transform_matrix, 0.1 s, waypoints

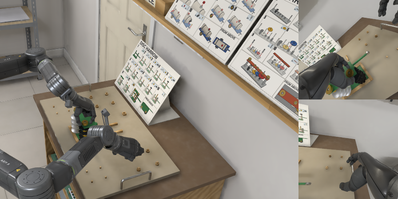R 563 -304 162, 14 40 -91, 94 -34 0, 69, tips 15 5 124, 24 89 125, 6 89 125, -10 41 66, -21 39 60. L 486 -54 150, 0 -1 -100, -100 9 0, 18, tips 16 -23 125, 15 -70 125, 7 -43 73, -9 -40 63, -22 -40 56. Base. Camera 64 -1255 1157, 43 71 -56, 88 -46 9
right matrix: 0.313 0.939 0.141 0.563 0.852 -0.343 0.396 -0.304 0.420 -0.004 -0.907 0.162; gripper: 0.069; thumb: 0.015 0.005 0.124; index: 0.024 0.089 0.125; middle: 0.006 0.089 0.125; ring: -0.010 0.041 0.066; little: -0.021 0.039 0.060
left matrix: -0.089 -0.996 -0.002 0.486 -0.996 0.089 -0.011 -0.054 0.011 0.001 -1.000 0.150; gripper: 0.018; thumb: 0.016 -0.023 0.125; index: 0.015 -0.070 0.125; middle: 0.007 -0.043 0.073; ring: -0.009 -0.040 0.063; little: -0.022 -0.040 0.056
base: 0.000 0.000 0.000

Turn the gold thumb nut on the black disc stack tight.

right matrix: 0.320 0.937 0.142 0.563 0.849 -0.350 0.396 -0.304 0.421 -0.006 -0.907 0.162; gripper: 0.070; thumb: 0.015 0.004 0.124; middle: 0.006 0.088 0.125; ring: -0.010 0.041 0.065; little: -0.021 0.039 0.059
left matrix: 0.193 -0.981 -0.008 0.485 -0.981 -0.193 -0.002 -0.055 0.000 0.009 -1.000 0.149; thumb: 0.016 -0.024 0.125; index: 0.015 -0.068 0.125; ring: -0.009 -0.040 0.065; little: -0.022 -0.040 0.057
